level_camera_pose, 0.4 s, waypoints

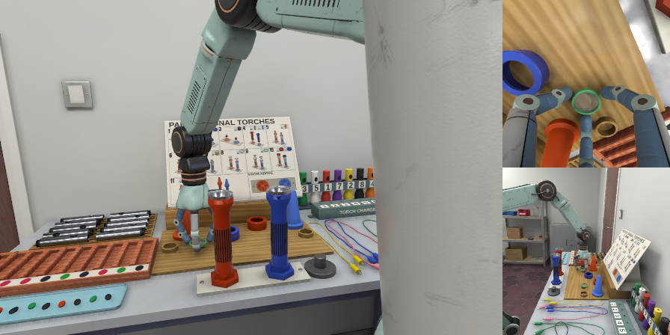R -143 323 707, 0 100 0, -81 0 -58, 48, tips 0 -32 147, 28 16 146, -28 16 146. Base. Camera 351, -1 19 98, 100 3 0
R464581427500600500419500442048t500500500i500500500m500500500 B500500500

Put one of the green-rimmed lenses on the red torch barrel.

R464581427500600500419500442038t500505500i496499500m503498500
